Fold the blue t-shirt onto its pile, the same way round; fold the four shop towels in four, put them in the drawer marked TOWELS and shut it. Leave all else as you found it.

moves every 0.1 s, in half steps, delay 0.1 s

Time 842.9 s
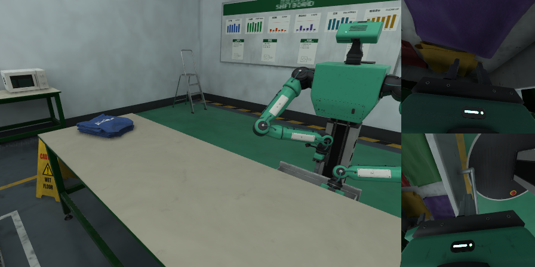C522 R680690553488598487568518571000e597625580 L661705484459584464572506431041e765635469

L489520486
L489516488
L493510493
L499502499
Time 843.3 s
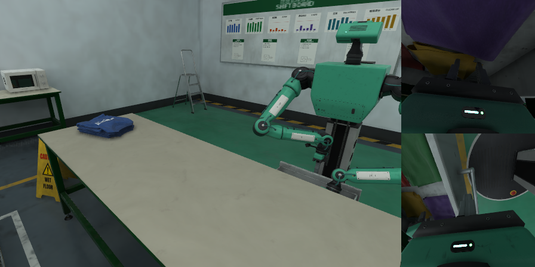C522 R680690553488598487568518571000e597625580 L658709481459584464572506431040e763636469

hold
hold
L500506500
L500512500
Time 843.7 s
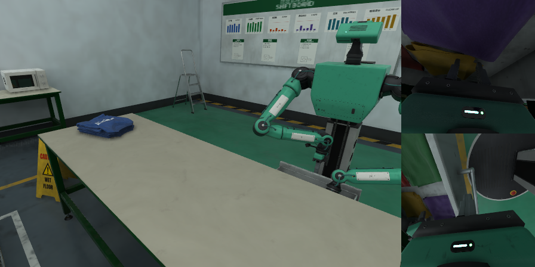C522 R680690553488598487568518571000e597625580 L658709481458584464572506431040e763636469

hold
hold
hold
L501508501504500502500
